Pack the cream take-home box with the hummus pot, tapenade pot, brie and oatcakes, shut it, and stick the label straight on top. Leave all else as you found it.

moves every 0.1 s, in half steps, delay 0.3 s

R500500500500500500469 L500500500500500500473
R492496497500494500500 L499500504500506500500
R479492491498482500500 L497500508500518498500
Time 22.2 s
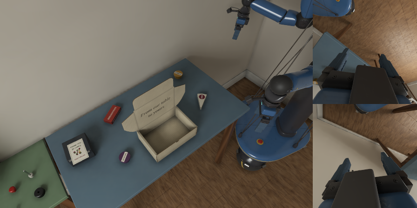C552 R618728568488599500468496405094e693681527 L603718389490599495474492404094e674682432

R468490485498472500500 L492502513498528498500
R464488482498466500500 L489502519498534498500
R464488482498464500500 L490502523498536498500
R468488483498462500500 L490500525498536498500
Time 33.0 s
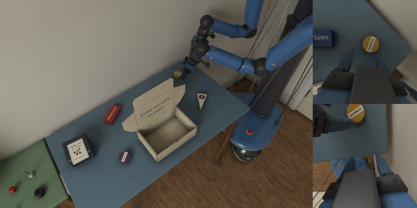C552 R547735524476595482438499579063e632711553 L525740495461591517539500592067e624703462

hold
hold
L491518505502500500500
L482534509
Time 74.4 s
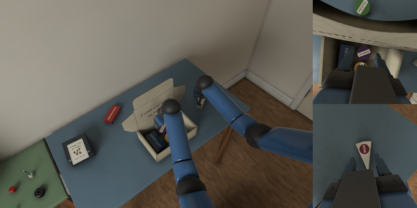C552 R548739444506593537598501482058e587688355 L493728402478592531582499558063e519687306

L469488453509536507500
L467488452509536507500
L465486452509536507500
L460482455509536505500
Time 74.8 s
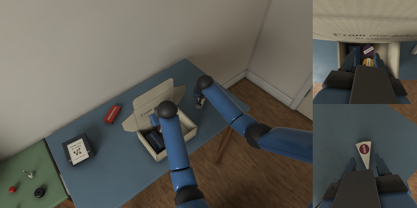C552 R549740444506593537598501482058e587688355 L489719395481590540591502541056e517692300

L452480458510536503500
L446476459510536502500
L439474464510536500500
L436474468510536500500
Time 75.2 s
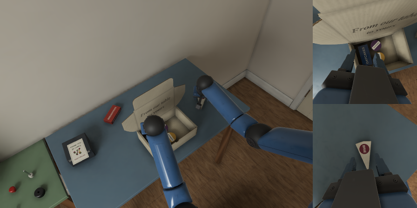C552 R549739444506593537598501482058e587688355 L481715384489586550599504514056e513699288

L436474472512534498500
L439478476513534494500
L448484482513534492500
L455488489515534492500
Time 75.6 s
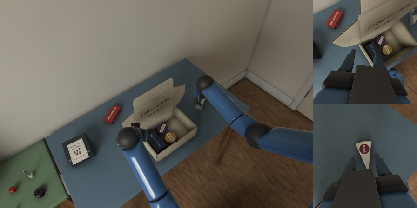C552 R548739444506593537598501482058e587688355 L467710376504581559599505487056e505699283

L464490497516534490500
L471492502514532490500
L478494509514532490500
L483494516514532488500
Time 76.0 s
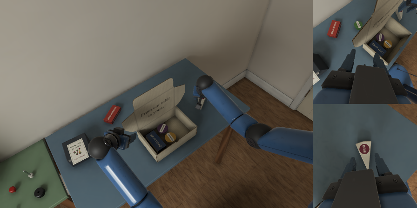C552 R548739444506593537598501482058e587688355 L456706373524573564593502462056e494696282

L487492518512528490500
L492492515509520493500
L497496508505510497500
hold
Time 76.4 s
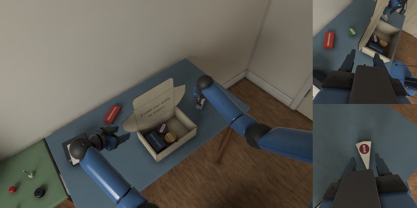C552 R548739444506593537598501482058e587688355 L452705375546563562581500441056e484688286

hold
hold
hold
L500500502
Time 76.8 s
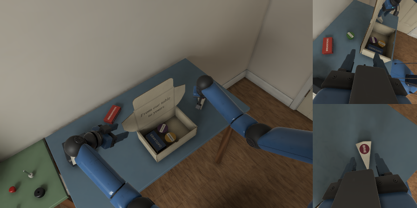C552 R548739444506593537598501482058e587688355 L451704377552560561576500435056e479683289

L500502502
hold
hold
hold
R505518507
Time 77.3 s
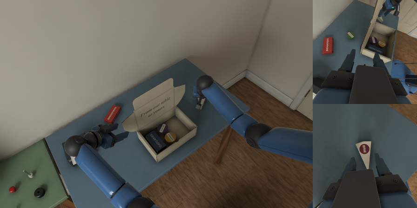C552 R548739444506593537598501482058e587688355 L451705377551560561577500436056e479683289

R508536513498502498500
R506540515
R504534513
R503520507
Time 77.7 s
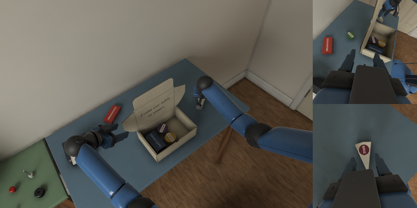C552 R549742445507593537598500482058e587687355 L451705377551560561577500436056e479683289

hold
L500498498
hold
R500500500500500500496
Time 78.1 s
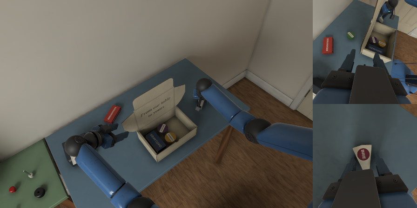C552 R550748448508593536598499481058e586684358 L451705377551560561577500436056e479683289

hold
hold
R500498500500500500496
R500498498500500500496
R500500498500500500496
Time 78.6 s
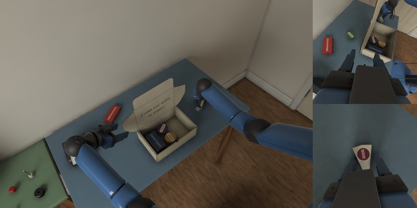C552 R550748448508593536598499481056e586684358 L451705377551560561577500436056e479683289

R500500500500500500496
R500498500502500500496
R502498500502500500496
R502500500500500500496
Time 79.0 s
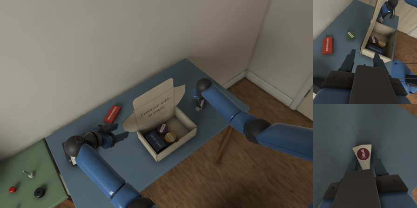C552 R550748447508593536598499481048e586684358 L451705377551560561577500436056e479683289

R500500500500500500496
hold
R500496500500500500496
R500476500
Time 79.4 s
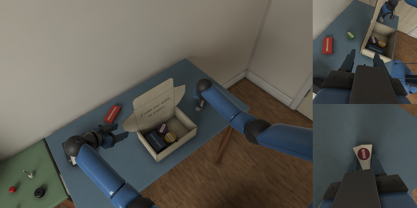C552 R550748448508593537598500481041e586685358 L451705377551560561577500436056e479683289

R498448498500498502505
R496426483500490502500
R493414469500482500500
R481416453500474500500
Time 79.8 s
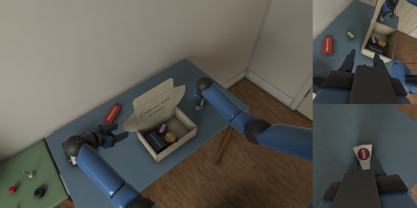C552 R550745448507593537598500481040e586685358 L451705377551560561577500436056e479683289

R470422443500466500500
R464438434500464498500
R458452429500464498500
R451468424500462500500
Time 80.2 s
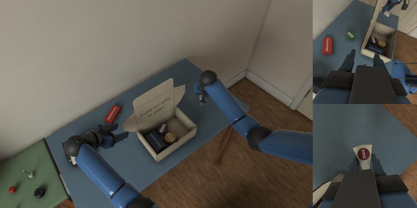C552 R547727440500593538600501497040e588690353 L451705377551560561577500436056e479683289

R445480423498462500500
R435496425498462500500
R425506432500464500500
R416518443500466500500
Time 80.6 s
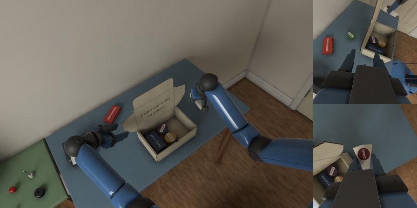C552 R538718424490593537597500525040e588695345 L451705377551560561577500436056e479683289

R414524454500468502500
R428522471500476502500
R450516482500484500500
R475508492500492500500
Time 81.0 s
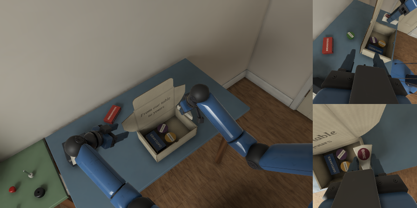C552 R521720410481593533587500550040e585696339 L451705377551560561577500436056e479683289

hold
R500498500
hold
hold
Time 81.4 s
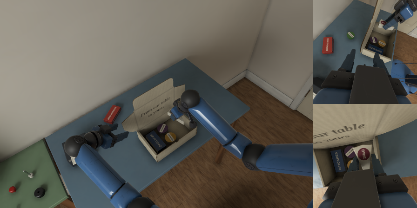C552 R512723406478593530581500559040e581695338 L451705377551560561577500436056e479683289

hold
R502498500
hold
R502498500
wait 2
R500520500
R500542500
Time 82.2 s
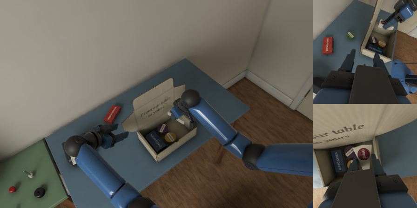C552 R512723406478593531581500558040e581695338 L451705377551560561577500436056e479683289

R500560500500498500500
R500570500
R502572498
R502566498
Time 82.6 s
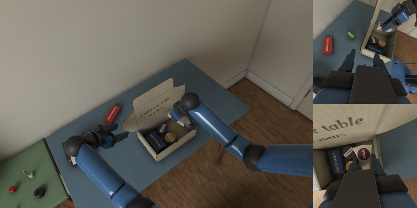C552 R512729406478593530581500559040e582696337 L451705377551560561577500436056e479683289

R500548500
R500530500500500500510
R500514498500500500509
hold
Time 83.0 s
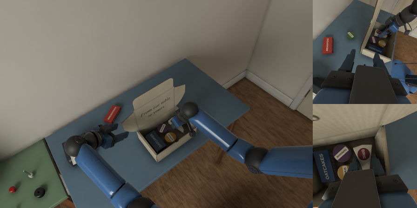C552 R512745406478593530581500559040e584698335 L451705377551560561577500436056e479683289

hold
hold
hold
hold
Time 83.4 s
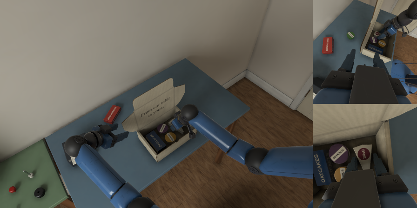C552 R512747406478593530581500559049e584698335 L451705377551560561577500436056e479683289

hold
R500474500
R500448500
R500422502
R502406502500500500507
R504404503500498500500
R507412507502492500500
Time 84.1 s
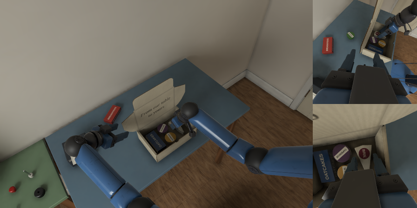C552 R512742406478593530581500559049e584698335 L451705377551560561577500436056e479683289

R517428519504480503500
R528446527503470505500
R536454530505466505500
R536458530505464505500
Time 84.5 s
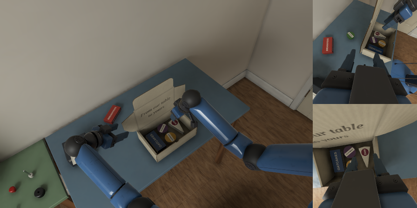C552 R513722407477592530579500561049e581695338 L451705377551560561577500436056e479683289

R536462530505464507500
R534464528505466507500
R533468525503466509500
R531470525503466509500
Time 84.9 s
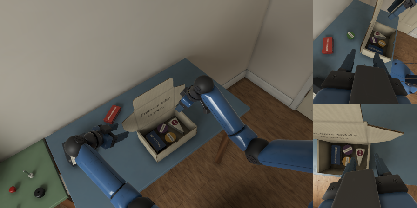C552 R520711413466590526561500579056e585694343 L451705377551560561577500436056e479683289

R528474527503466509500
R525476524503464509500
R521478521500464510500
R517478521500466510500
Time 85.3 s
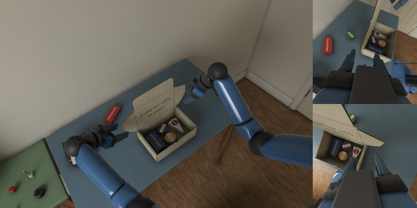C552 R527703420454587518538501592056e590692350 L451705377551560561577500436056e479683289

R513482518500466510500
R509484518500466510500
R503486519500466510500
R495490519500466510500
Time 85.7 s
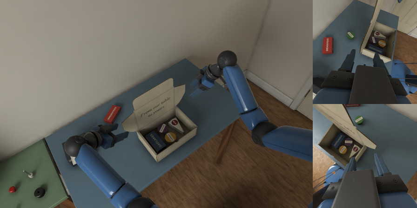C552 R531698425445583505512501599056e594688358 L451705377551560561577500436056e479683289

R487496518500466510500
R479500517498466510500
R476504514499472508500
R478506511499480506500
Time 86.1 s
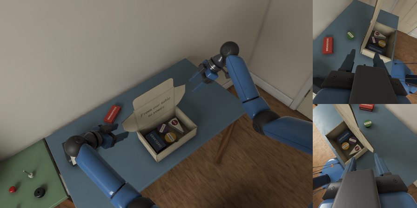C552 R532696429439579490485501599056e595681366 L451705377551560561577500436056e479683289

R485506506501488504500
hold
hold
hold
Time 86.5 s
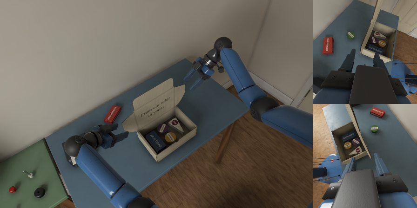C552 R527697432438574475464501593056e592670374 L451705377551560561577500436056e479683289

R491510495 L511508508
R481522489500502498500 L519518519
R474530488 L526528526
R472532488500500500460 L528530529502500500460
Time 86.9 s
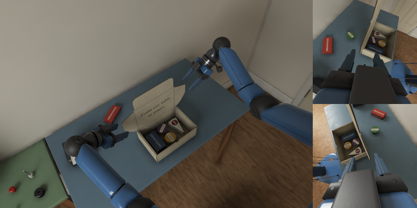C552 R526697432438574475462500593056e591669374 L451705377551560561577500436056e479683289

R476530488500500500460 L524526526502500500460
R481522491500500500460 L519518519500500500460
R490510497 L511510510500500500460
R498502500500500500460 L504502503500500500468
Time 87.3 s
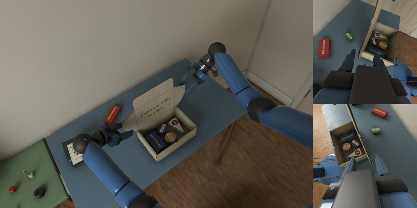C552 R521703430438575475463500593056e589671372 L456710382551560561577500436056e482684291

R500500500500500500469
hold
hold
hold
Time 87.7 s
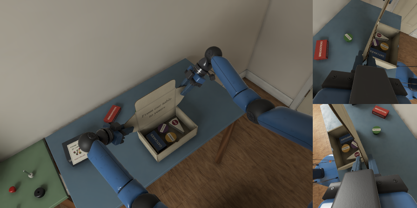C552 R518706429438575475463500593017e588671371 L458713385551560561577500436016e483684292

hold
hold
R503498496500512500500 L502498498500490500500
R503498492500522500500 L505498497500478500500
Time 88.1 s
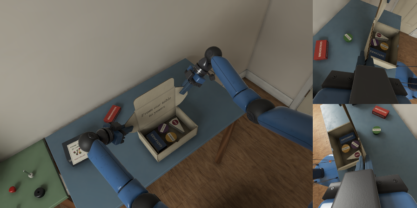C552 R518706429438574475463500593006e588671371 L458713385552560561576500435006e483684292

R503498490500530500500 L509500493500470500500
R502500488498534500500 L511500492502466500500
R502500486498536500500 L511500492502464502500
R500500488500538500500 L511500494500462502500
